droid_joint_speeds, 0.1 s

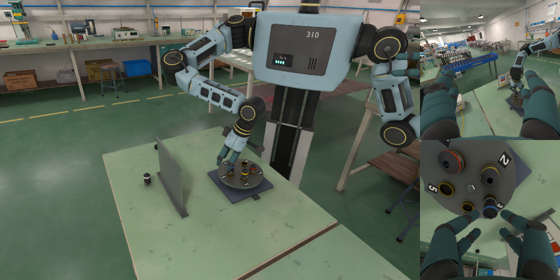R joints 67 32 -101 116 -120 96 -94, 337 -130 100, 2 -31 -95, 100 5 1, 34, tips 18 -25 131, 19 25 131, -19 25 131, -19 -25 131. L joints -1 22 61 135 -57 99 -128, 309 290 476, 49 -87 -7, -87 -47 -16, 112, tips 19 66 131, 19 -66 131, -19 -66 131, -19 66 131. Torso joints 795. Base. Camera 975 134 596, -76 -40 -51, -47 88 2

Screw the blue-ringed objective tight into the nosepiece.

[0.31, 0.11, -0.41, 0.36, -0.44, -0.41, -1.43, 0.70, 0.000, 0.000, 0.000, 0.000, 0.000, 0.000, 0.000, 0.000, 0.000, 0.000, 0.000, 0.000, 0.00, 0.00, 0.00, 0.00, 0.00, 0.00, 0.00, 0.00, 0.000, 0.000, 0.000, 0.000, 0.000, 0.000, 0.000, 0.000, 0.000, 0.000, 0.000, 0.000, 0.000, 0.000, 0.000, 0.00]
